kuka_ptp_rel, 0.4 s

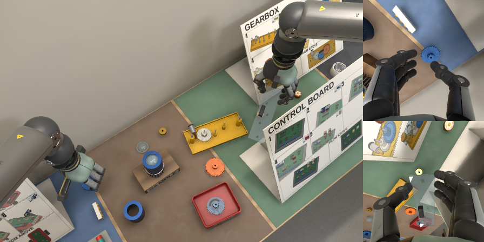R joints 98 24 -120 79 -68 12 -87, 598 -193 138, -3 -3 -100, -62 -78 4, 42, tips 0 -31 145, 23 29 146, 0 29 146, -23 29 146. L joints 94 59 -122 92 -61 1 3, 501 415 74, -1 0 -100, 49 87 -1, 27, tips 0 23 145, 23 -21 147, 0 -22 147, -23 -21 147. Torso joints 812. Base. Camera 157 172 961, 45 -7 -89, -25 -97 -5

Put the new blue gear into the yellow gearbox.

R: PTP_REL {A1 0.01, A2 0.01, A3 0.01, A4 0.05, A5 -0.01, A6 -0.02, A7 0.04}
R: GRIP(27.6)
L: PTP_REL {A1 -0.85, A2 -1.00, A3 -0.15, A4 -4.72, A5 0.78, A6 1.91, A7 -3.10}
L: GRIP(27.4)
